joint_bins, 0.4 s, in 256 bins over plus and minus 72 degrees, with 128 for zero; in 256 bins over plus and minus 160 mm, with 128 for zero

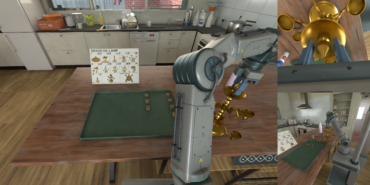R joints -9 34 -76 82 34 89 41, 451 -313 1183, 1 0 -100, -96 28 -1, 39. Torso joints 521. Base. Camera 9 149 1542, 76 0 -65, -1 -100 0

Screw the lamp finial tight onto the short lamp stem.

136 118 148 128 115 122 55 91 128 128 128 128
